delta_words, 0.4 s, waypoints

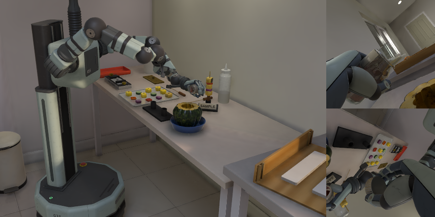R 30 463 1614, 71 45 54, -70 36 61, 34, tips 13 17 105, 18 63 106, 4 63 105, -11 54 102. L 181 583 1638, 36 55 -75, -52 79 33, 0, tips 12 -29 101, 18 -48 102, 4 -34 99, -10 -41 99. Base. Camera 747, 0 37 93, 100 -1 0

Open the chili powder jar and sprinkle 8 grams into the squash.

R away 1 close 15t501522494i500486497m501491498r500499500 L right 0 tipaway 0 close 1t501473489i499510496m500505496r500501500 B500500500
